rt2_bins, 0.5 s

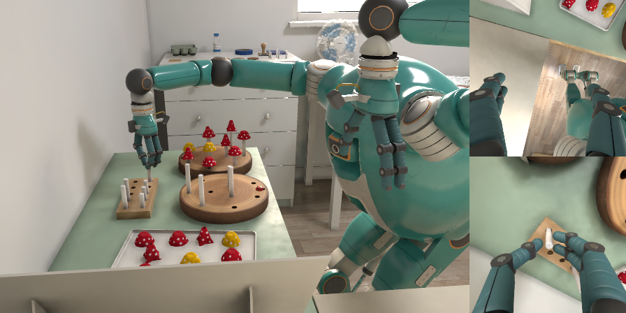R 638 -240 83, 0 0 -100, -49 87 0, 15, tips 0 -16 145, 12 16 146, -12 16 146. L 296 325 262, 0 0 -100, 0 -100 0, 126, tips 0 75 145, 12 -74 147, -12 -74 147. Base. Camera 677 874 528, -24 -90 -37, -96 27 -1

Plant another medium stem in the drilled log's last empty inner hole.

0 128 128 127 128 128 128 254 128 133 128 128 123 128 128 123 128 128 128 128 128 128 128 0 128 128 128 128 128 128 128 128 128 128 128 128
